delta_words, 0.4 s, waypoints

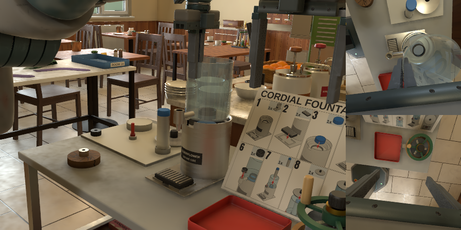R 202 132 630, 0 100 0, 72 0 -70, 128. L 64 185 1025, 0 100 0, 71 1 70, 4. Base. Camera 1290, 1 28 96, 100 -3 0

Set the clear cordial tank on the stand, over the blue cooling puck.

R right 0 L down 11 tipaway 1 close 3 B500500500
